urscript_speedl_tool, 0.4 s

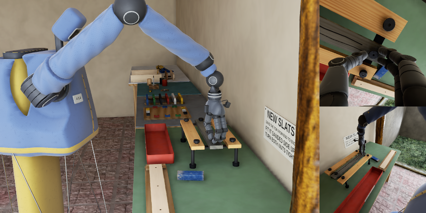R 232 508 1535, 0 100 1, 42 1 -91, 28, tips 0 -26 177, 15 24 178, -15 24 178. Base. Camera 650, -1 23 97, 100 3 0

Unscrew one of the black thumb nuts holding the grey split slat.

speedl(in_tool([0.002, 0.005, -0.002, -0.01, 0.01, 1.68]), a=5)
rq_move(207)
set_thumb([0.000, 0.000, 0.000])
set_index([0.000, 0.000, 0.000])
set_middle([0.000, 0.000, 0.000])
set_base([0.000, 0.000, 0.000])
